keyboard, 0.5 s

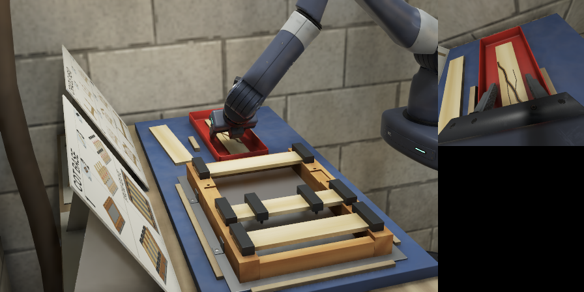R -2 574 1431, -21 65 73, 96 0 27, 63. Base. Camera 617, -1 39 92, 100 4 0

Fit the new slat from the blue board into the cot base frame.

> a11 r36 s2
